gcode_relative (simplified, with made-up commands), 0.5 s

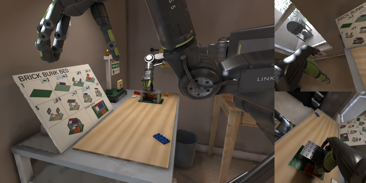R 330 -507 82, -10 6 -99, 40 92 2, 36, tips 15 12 112, 16 81 113, 7 46 63, -10 43 56, -22 42 51. L 581 135 337, 0 0 -100, -100 0 0, 96, tips 15 12 123, 21 -106 124, 4 -106 125, -13 -107 122, -28 -104 102. Base. Camera 510 443 348, -9 -96 -27, -100 9 0

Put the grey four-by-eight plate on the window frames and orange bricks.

T1 G91 G1 X-2.8 Y-1.4 Z-12.2 A0.0 B0.0 C0.0 S21.2
T2 G91 G1 X-0.4 Y0.3 Z0.2
